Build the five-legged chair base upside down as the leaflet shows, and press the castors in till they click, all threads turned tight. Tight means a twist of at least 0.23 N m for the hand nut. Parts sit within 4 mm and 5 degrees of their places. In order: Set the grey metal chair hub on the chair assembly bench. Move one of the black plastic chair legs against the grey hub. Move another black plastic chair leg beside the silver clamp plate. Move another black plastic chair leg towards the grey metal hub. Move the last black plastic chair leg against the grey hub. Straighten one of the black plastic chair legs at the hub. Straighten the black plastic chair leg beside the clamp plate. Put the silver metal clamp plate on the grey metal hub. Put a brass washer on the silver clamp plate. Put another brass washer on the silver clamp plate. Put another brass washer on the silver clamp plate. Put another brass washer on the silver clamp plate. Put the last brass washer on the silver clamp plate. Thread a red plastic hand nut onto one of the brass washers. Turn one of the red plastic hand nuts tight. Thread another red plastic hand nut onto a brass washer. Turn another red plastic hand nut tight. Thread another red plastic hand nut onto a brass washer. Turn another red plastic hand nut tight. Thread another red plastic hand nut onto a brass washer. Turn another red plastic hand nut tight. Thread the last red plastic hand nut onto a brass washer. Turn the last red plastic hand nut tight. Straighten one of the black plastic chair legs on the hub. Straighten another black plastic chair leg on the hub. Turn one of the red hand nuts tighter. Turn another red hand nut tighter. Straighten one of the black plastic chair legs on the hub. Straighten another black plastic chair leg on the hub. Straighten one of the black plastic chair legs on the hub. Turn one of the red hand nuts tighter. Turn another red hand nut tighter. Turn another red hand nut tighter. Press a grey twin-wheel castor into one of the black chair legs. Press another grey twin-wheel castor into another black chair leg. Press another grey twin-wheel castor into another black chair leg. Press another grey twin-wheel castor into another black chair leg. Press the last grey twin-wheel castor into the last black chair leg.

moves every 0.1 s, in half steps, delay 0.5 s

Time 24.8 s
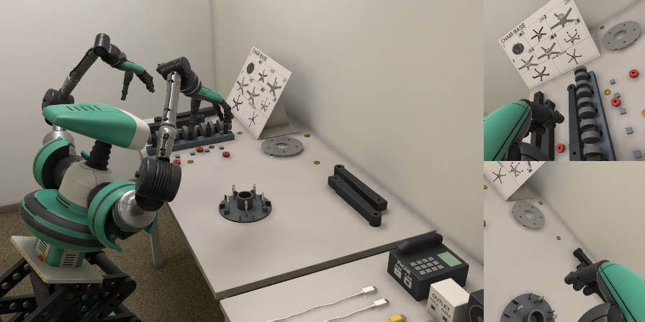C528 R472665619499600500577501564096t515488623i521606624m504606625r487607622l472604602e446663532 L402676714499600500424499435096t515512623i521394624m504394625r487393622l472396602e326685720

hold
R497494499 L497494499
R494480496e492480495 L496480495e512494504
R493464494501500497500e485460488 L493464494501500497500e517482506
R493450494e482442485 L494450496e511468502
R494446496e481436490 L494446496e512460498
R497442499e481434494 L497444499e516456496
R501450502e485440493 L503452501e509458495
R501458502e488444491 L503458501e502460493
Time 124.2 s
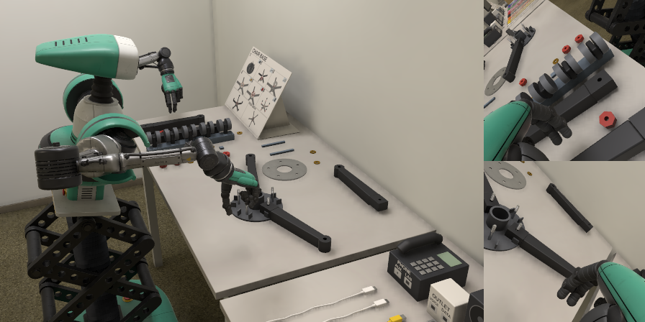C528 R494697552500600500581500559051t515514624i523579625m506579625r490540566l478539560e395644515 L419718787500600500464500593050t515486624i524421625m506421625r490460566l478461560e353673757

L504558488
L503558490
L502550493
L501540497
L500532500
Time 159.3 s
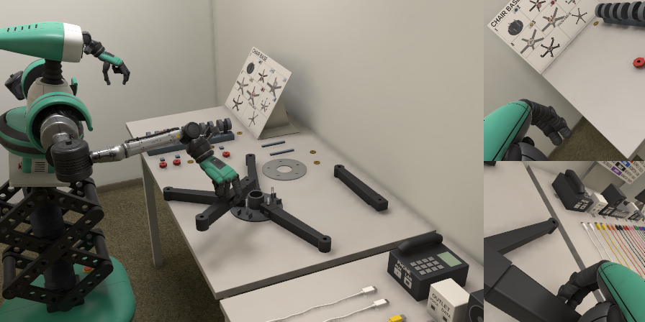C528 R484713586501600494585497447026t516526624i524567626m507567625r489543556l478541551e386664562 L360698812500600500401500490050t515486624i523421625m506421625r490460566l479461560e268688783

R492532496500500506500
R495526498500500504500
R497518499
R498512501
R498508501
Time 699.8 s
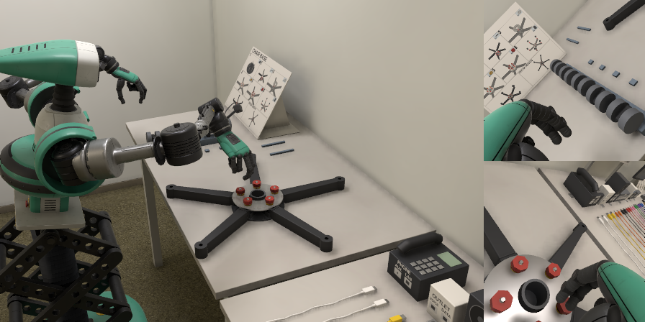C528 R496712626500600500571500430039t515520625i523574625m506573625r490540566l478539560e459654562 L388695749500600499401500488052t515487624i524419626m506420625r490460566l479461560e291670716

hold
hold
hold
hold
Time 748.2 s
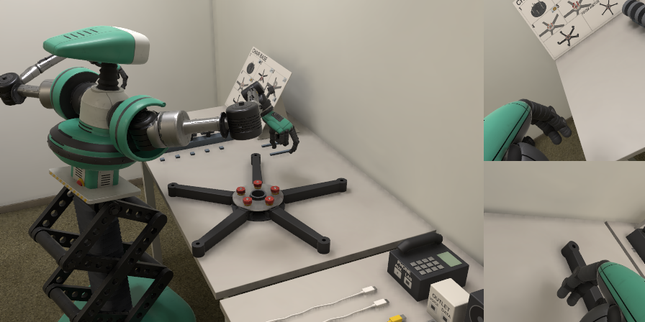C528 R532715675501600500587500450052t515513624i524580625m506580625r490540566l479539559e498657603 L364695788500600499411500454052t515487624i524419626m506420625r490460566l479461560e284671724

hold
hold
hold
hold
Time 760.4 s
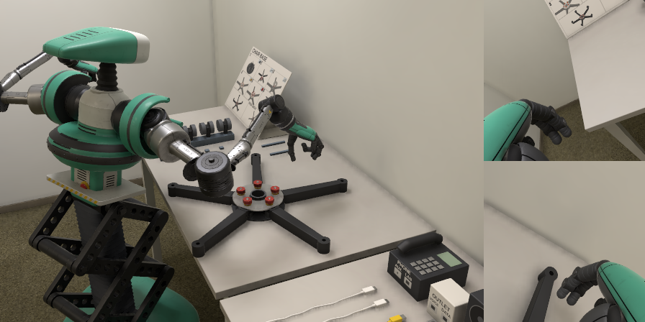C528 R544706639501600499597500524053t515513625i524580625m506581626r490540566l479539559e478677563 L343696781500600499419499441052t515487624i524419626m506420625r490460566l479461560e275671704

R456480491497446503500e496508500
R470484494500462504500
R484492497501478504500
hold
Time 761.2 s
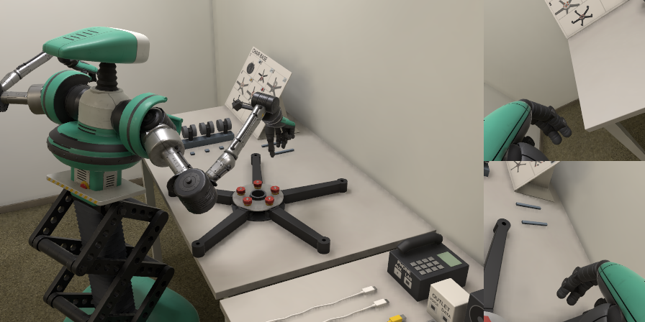C528 R523696635501600500542500591053t515513625i524580625m506581626r490540566l479539559e466687557 L343695781500600499419500441052t515487624i524419626m506420625r490460566l479461560e275671704

B493486482
B489479472
B485472464
R502500493500500500500 B482467456
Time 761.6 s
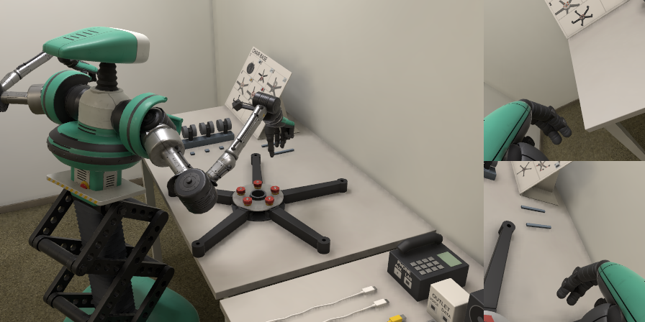C528 R523696635500600500540500591053t515513625i524580625m506581626r490540566l479539559e466687557 L343695781500600499419500441052t515487624i524419626m506420625r490460566l479461560e275671704

R500500496 B480462449
R499500498 B478459444
B476456442
B475455440
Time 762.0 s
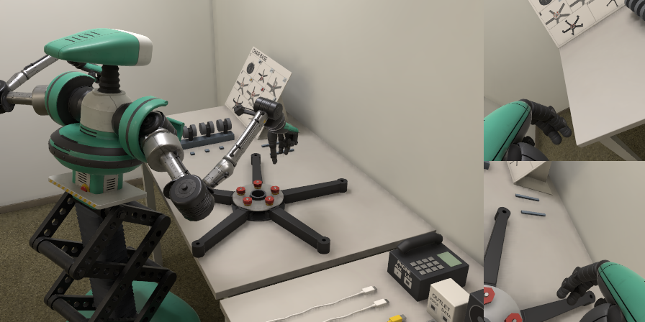C528 R525696620500600500546500589053t515513625i524580625m506581626r490540566l479539559e464686548 L354696776500600499416500446052t515487624i524419626m506420625r490460566l479461560e280671704

B475455440
B476457442
B477460446
B480464451
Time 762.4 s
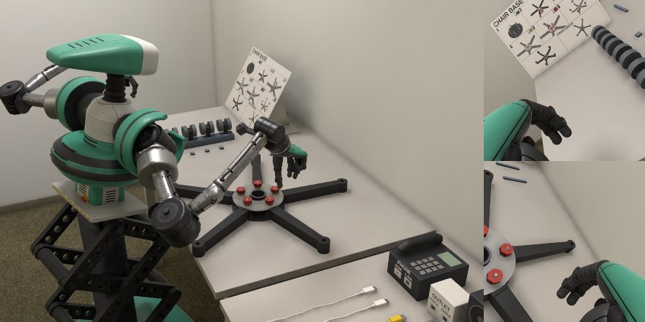C528 R527696586500600500557500582053t515513625i524580625m506581626r490540566l479539559e456686520 L378696763500600499410499457052t515487624i524419626m506420625r490460566l479461560e297671701

B483469458
B487474466
B490481475
B494489485
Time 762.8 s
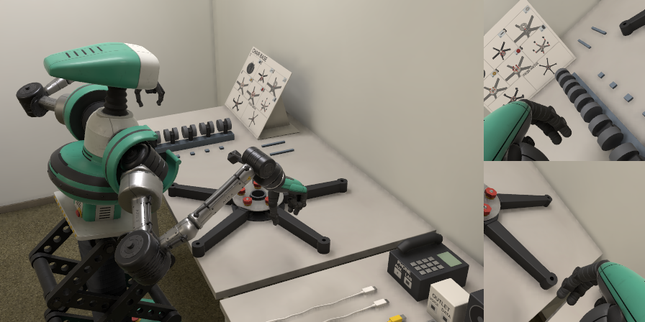C528 R522696535500600500572500570053t515513625i524580625m506581626r490540566l479539559e442686488 L410695738500600500403499475052t515487624i524419626m506420625r490460566l479461560e316671694

hold
hold
hold
hold
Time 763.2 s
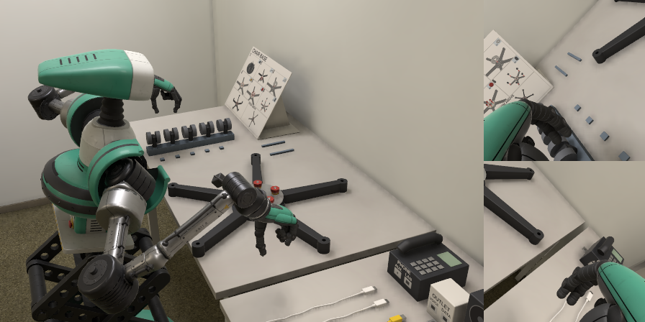C528 R514696506500600500579500561053t515513625i524580625m506581626r490540566l479539559e428686467 L426695720499600500401499487052t515487624i524419626m506420625r490460566l479461560e329671687

hold
hold
hold
L526500490500496500500t500499500i500501500m500501500
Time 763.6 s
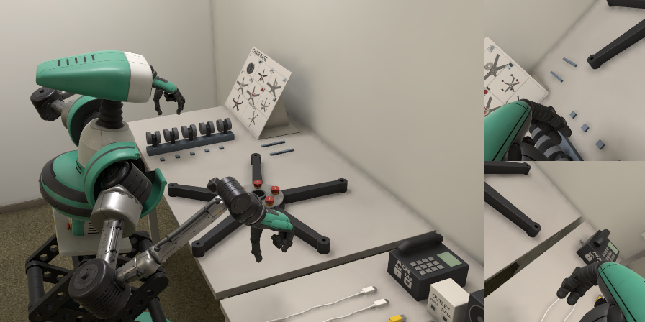C528 R512696502500600500580500559053t515513625i524580625m506581626r490540566l479539559e424686463 L428695718500600500401499488052t515487624i524419626m506420625r490460566l479461560e331671686

L555500476500490500500t500495500i500505500m500505500
L580498462500486500500m500505500
L595498457500482500500t500495500i500505500m500505500
L604500453499480498500t500499500i500502500m500501500
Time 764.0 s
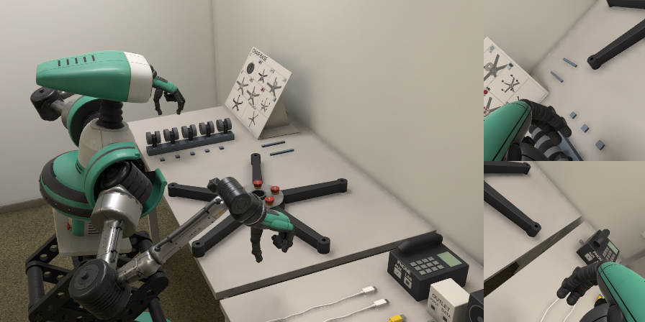C528 R512696502500600500580500559053t515513625i524580625m506581626r490540566l479539559e424686463 L428695718500600499401500488052t515487624i524419626m506420625r490460566l479461560e331671685

L605500451499480498500t500495499i500504499m500503499r500500498l500500499
L605500451502480499500t500501500i500502500m500501500r500500499l500499500
L605500451502480499500t500496500i500504500m500503500l500500499
L605498451499480498500t500500501i500499500m500500501r500500501l500500501
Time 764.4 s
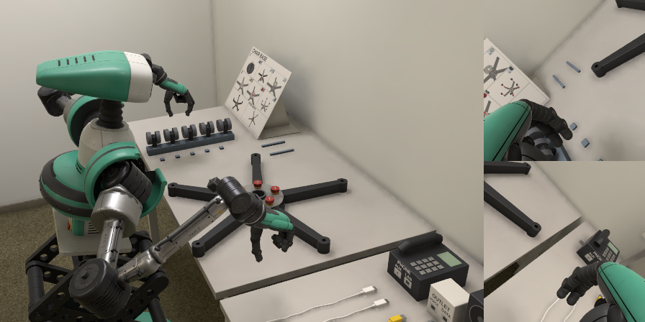C528 R512696502500600500580500559053t515513625i524580625m506581626r490540566l479539559e424686463 L438695714499600499402499482045t515483624i524423626m506424625r490460566l479461560e336668691

L605500449499480498500i500499500
L604500447500480500500m500499500e627496521
L600500442502480499500e631494507
L593498434502478499500e630494495
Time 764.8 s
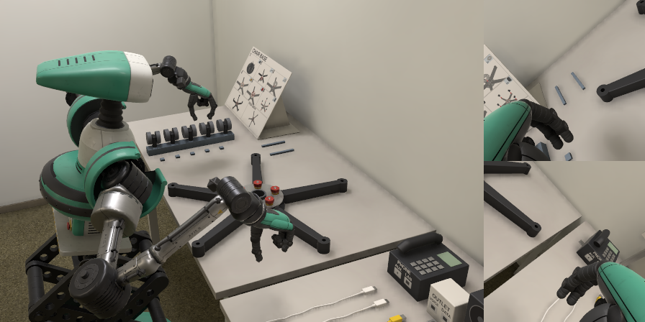C528 R512696502500600500580500559053t515513625i524580625m506581626r490540566l479539559e424686463 L462696703499600500406499466038t515480624i524427625m506427625r490460565l479461559e354666703

L586502426500476500500e630494482
L580498417501474497500
L571498410501474497500
L560500403500474500500
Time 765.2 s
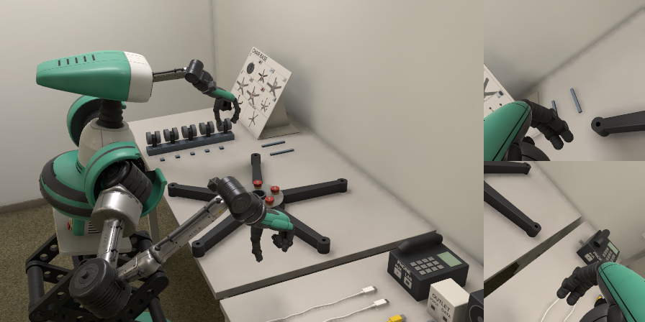C528 R512696503500600500580500559053t515513625i524580625m506581626r490540566l479539559e424686463 L481696693499600499411499455038t515480625i524427626m506427626r490460566l478461560e381666710

L552500398500474500500
L544500394500474500500e602486430
L538500390500474500500e593480423
L534500389500474500500e583464414
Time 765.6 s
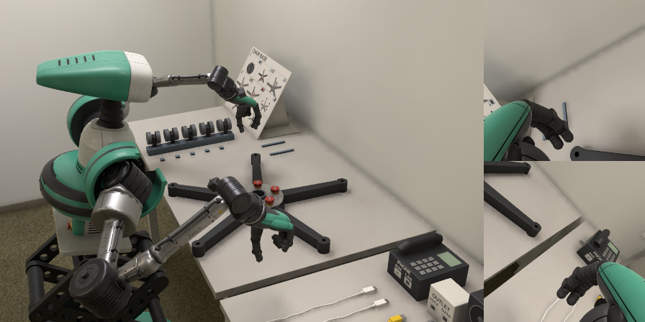C528 R512696502500600500580500559053t515513625i524580625m506581626r490540566l479539559e424686463 L500695678500600499420499440038t515480625i524427626m506427625r490460566l478461560e408664707

L532506390502474499500e571450408
L532526401501476497500e561454405
L530554419499478498500e552488415
L524580449499486498500e537526444
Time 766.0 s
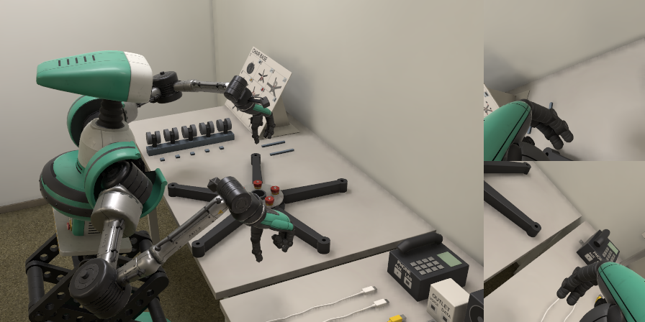C528 R512696502500600500580500559053t515513625i524580625m506581626r490540566l479539559e424686463 L513695654500600499435499424038t515480625i524427626m506427625r490460566l478461560e432663694

L516596473500492500500e522544468
L510582488e513538483
L506558493
L501530497
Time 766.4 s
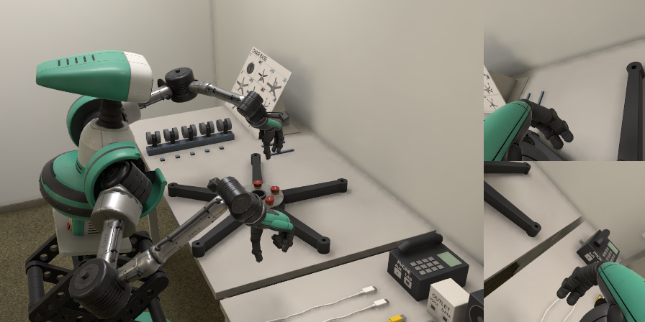C528 R512696502500600500580500559053t515513625i524580625m506581626r490540566l479539559e424686463 L520699633500600501450501413038t515480625i524427626m506427625r490460566l478461560e447654675

hold
L500500500
hold
hold
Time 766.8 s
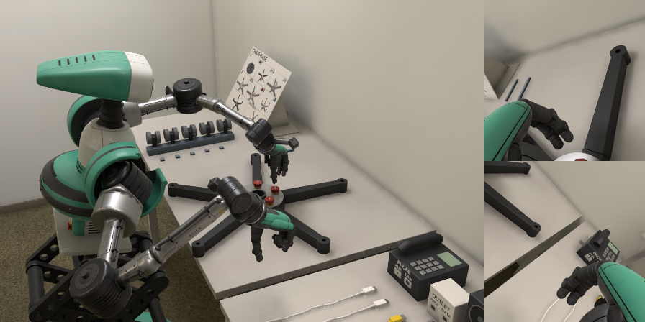C528 R512696503500600500580500559053t515513625i524580625m506581626r490540566l479539559e424686463 L523717627500600500455500411038t515480625i524427626m506427625r490460566l478461560e453661666

L500498500
hold
L502498499
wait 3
L491508505500498500500
L484518510
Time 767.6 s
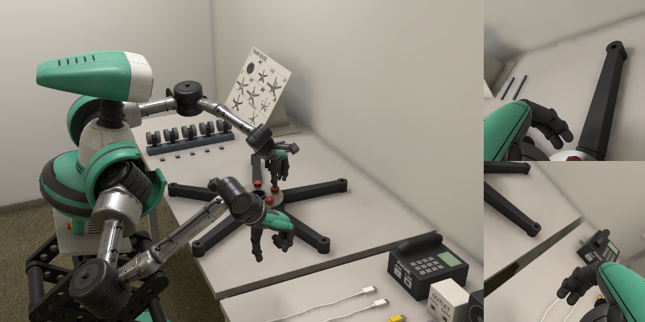C528 R512696502500600500580500559053t515513625i524580625m506581626r490540566l479539559e424686463 L523720627500600500455500411038t515480625i524427626m506427625r490460566l478461560e453663666

L483524511
L486526509
L493526505
L498522501
L500512500
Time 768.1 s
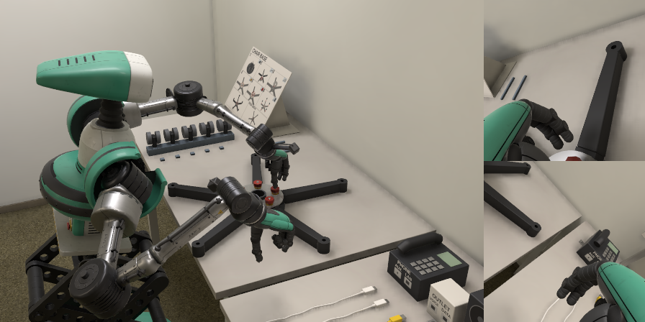C528 R512696502500600500580500559053t515513625i524580625m506581626r490540566l479539559e424686463 L523720627500600500455500410038t515480625i524427626m506427625r490460566l478461560e453663666

hold
hold
L500500500
hold
